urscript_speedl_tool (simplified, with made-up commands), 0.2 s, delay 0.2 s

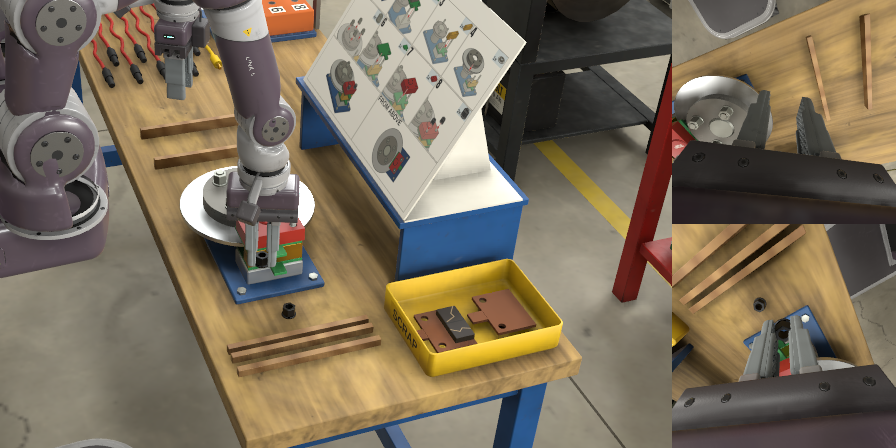R -50 961 1233, 0 100 0, -100 0 -1, 16. L -198 880 1553, 0 100 0, 16 0 99, 31. Base. Camera 1070, 3 59 81, 100 -6 0

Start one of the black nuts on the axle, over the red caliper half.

right: speedl(in_tool([-0.059, -0.014, -0.065, 0.01, 0.01, -1.90]), a=5)
right: rq_move(254)
left: speedl(in_tool([0.000, 0.000, 0.000, 0.00, 0.00, 0.00]), a=5)
left: rq_move(170)
set_base([0.000, 0.000, 0.00])
